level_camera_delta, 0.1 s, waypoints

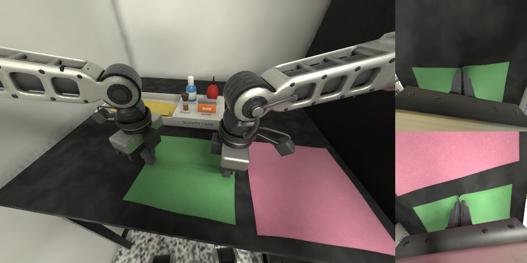R 74 309 192, -1 100 0, -18 0 -98, 2. L -130 309 230, 0 100 0, 44 0 90, 2. Base. Head -5 42. Camera 1123, 0 67 74, 100 0 0

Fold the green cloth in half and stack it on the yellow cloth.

R500503499499499499502 L500504500500499500502 B500500500
